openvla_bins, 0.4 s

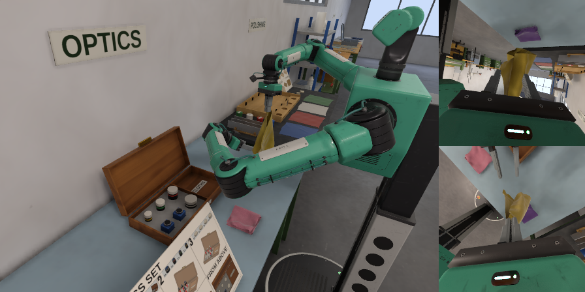R 226 -172 1235, -3 93 36, -54 -32 78, 2. L 128 -3 1245, 76 24 60, -46 -45 76, 49. Base. Camera 829, 6 -87 -48

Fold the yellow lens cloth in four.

128 128 128 128 128 128 0 128 128 128 128 128 128 114 128 128 128
